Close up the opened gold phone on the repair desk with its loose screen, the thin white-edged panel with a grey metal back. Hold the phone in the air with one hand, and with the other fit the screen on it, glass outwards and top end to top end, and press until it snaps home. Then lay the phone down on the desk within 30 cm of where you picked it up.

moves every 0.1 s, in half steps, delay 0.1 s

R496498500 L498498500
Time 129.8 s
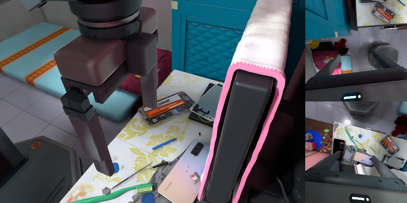C543 R483570307500600500544500590128e411513262 L482560436500600500457500410128e433507504

R494498500504502500500 L500500494500498500500
R492500502508506502496 L504506486500494500496
R486502504518514504500 L514516472500484500500
R478506506528522508497 L524526456500476500500
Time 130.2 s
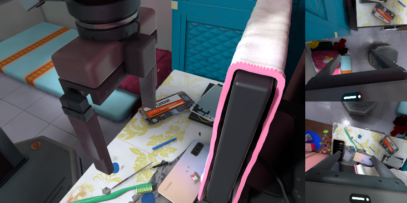C543 R483571307499600503545498589124e410513262 L483561435500600499458499409124e434507504

R472506510540532510500 L535538438500466498500
R466506512550538511496 L543546424500458498500
R464506514554542513500 L547552415498454498500
R462506514556544515497 L549554413498452498500
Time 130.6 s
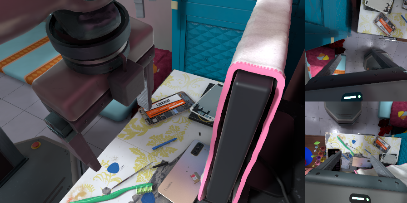C543 R478572309497596526562481577117e406520254 L489567424500600500478500402124e441503497

R464504516558546515500 L549556411498452498500
R464502516558546515496 L551556411498452498500
R466500514558546513500 L551554411496452498500
R468500512558544513496 L551554411496452498500
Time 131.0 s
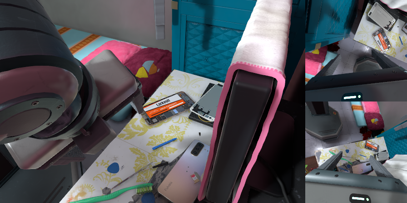C543 R473573312500582557581467548110e397533242 L498577410500600499506499400124e452499484

R468500510558544513500 L551554411498452498500e557500405
R468498508560544515497 L551556411498452498500e555502399
R470498506560544515500 L551556411498452498500
R470498504560544515496 L551554411498452498500
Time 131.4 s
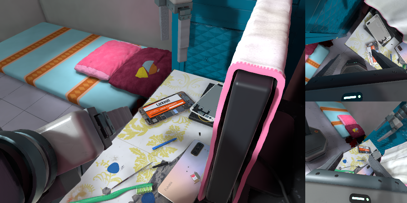C543 R468573313513559580592463513103e383548232 L507587395501600498534498406124e461499468

R472498504558544513500 L555554415498452498500
R472498502558546513497 L559556417498452498500
R474496502558546513500 L563554427498454498500e537534396
R474498500558544513496 L565550437498460498500e529534404
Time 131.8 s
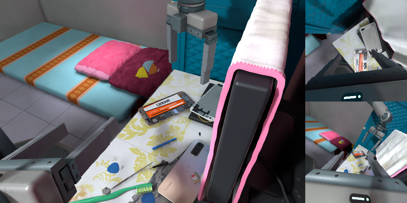C543 R464573314532532589593473476096e365564226 L517597381501600498559498419124e469502451

R474498498556542513500 L560540455498468496500
R476498496550538511500 L546530470498478496500
R480498496540532510500 L528516484500486498500
R486498498530522508500 L514506494
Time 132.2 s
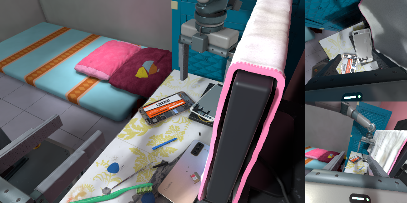C543 R460573314552508585585492449092e348578225 L527604373502600498573497431124e473508437

R492498498518514504500
hold
hold
hold
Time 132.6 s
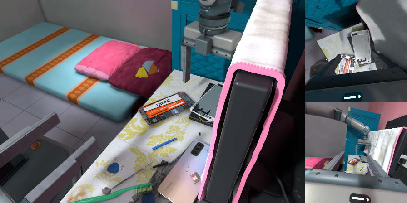C543 R459573313559500581581500441092e341583226 L528605372502600498574497433124e474509435

hold
hold
R498498502
R496496504 L496494502
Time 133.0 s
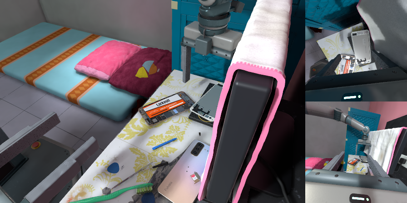C543 R459573313559500581581500441092e341583226 L528605372502600498574497433124e474509435

hold
hold
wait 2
L502504500
L504512498
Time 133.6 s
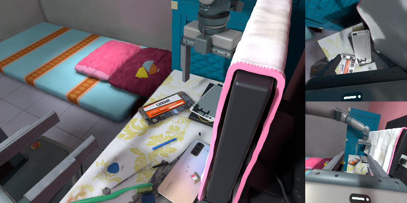C543 R458573314559500581581500441092e341583226 L528604373502600498574497433124e474509435

L508526496498500498500
L512534494
L510538496
L506534498
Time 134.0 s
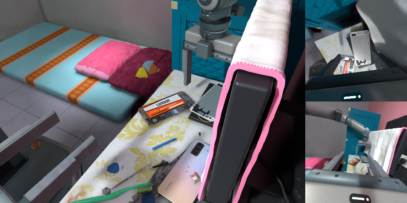C543 R458573314559500581581500441092e341583226 L529608372503600498574496433124e474511434

L504524498
L502518498
L502512498
L502504498500498502500
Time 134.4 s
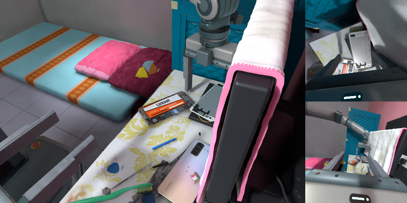C543 R458573314559500581581500441092e341583226 L530613372504600497574495433123e475514433

hold
hold
hold
hold
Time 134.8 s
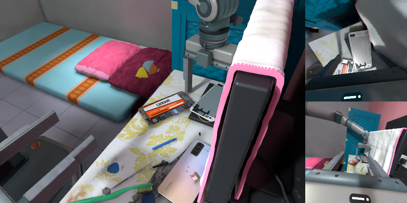C543 R458573314559500581581500441092e341583226 L530613372504600497574495433123e475515433

hold
hold
hold
hold
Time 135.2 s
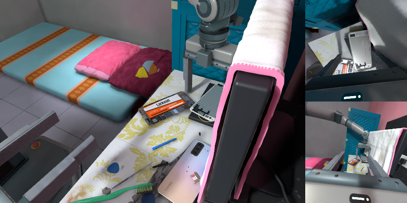C543 R458573314559500581581500441092e341583226 L530613372504600496574495433123e475515434

hold
hold
hold
hold
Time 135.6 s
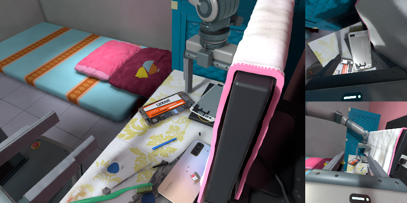C543 R458573314559500581581500441092e341583226 L530613372504600496574495433123e475515433

hold
L500502500
hold
L500504500
L500502500502500502460
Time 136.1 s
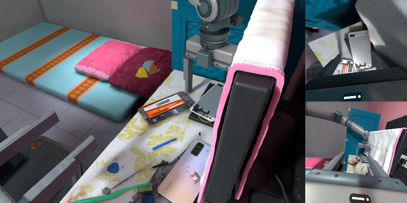C543 R458573314559500581581500441092e341583226 L530613372504600496574495433123e475515433

L500502500502500502460
L500500500502500502460
L496500502502500502489
hold
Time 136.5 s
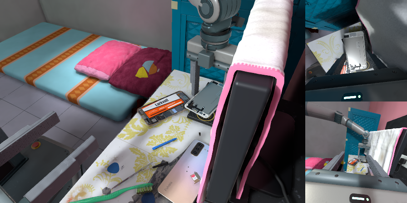C543 R458573313559500581581500441092e341583226 L531614371503600497574495433083e475515433

L494500502504500504500
L494498502504500506500
L496500502504500506500
L496500502504500504500
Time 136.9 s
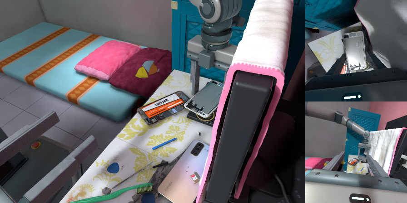C543 R458573314559500581581500441092e341583226 L531613371502600498574497433082e475515432

hold
hold
hold
L496502504502500502491
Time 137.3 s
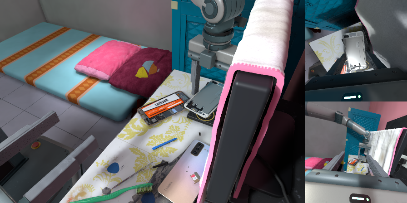C543 R458573314559500581581500441092e341583226 L531613371501600499574499433082e475516430

hold
hold
L496502502
L496502502500500502496
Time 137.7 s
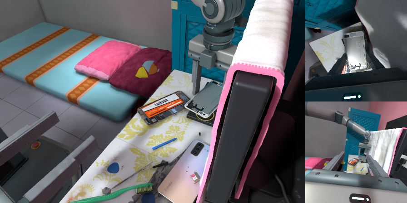C543 R458573314559500581581500441092e341583226 L531613371501600499574499433077e475516430

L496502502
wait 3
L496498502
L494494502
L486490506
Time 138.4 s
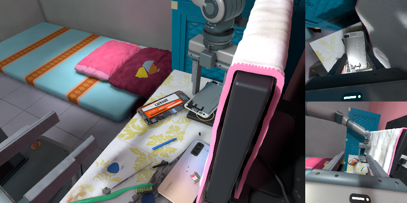C543 R458573314559500581581500441092e341583226 L531613371501600499574499433076e475516430

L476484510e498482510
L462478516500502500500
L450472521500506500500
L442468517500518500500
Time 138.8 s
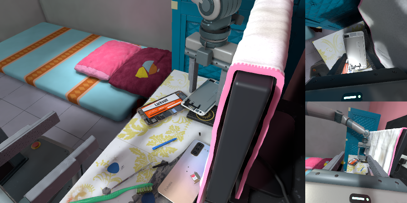C543 R458573314559500581581500441092e341583226 L528611373500600499574500433077e475513433

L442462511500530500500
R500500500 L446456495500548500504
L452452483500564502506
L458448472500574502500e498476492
